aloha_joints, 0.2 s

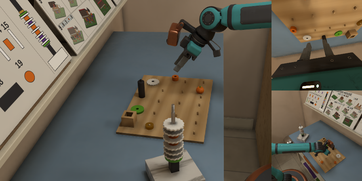R joints 26 -17 121 23 47 -40, 561 -167 950, 58 4 -81, -6 100 1, 39. Camera 423 1002 1564, 22 -83 -52, -97 -22 -7
[0.446, -0.302, 2.116, 0.406, 0.815, -0.702, 0.36]

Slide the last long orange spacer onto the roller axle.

[0.557, -0.217, 2.103, 0.489, 0.792, -0.873, 0.36]
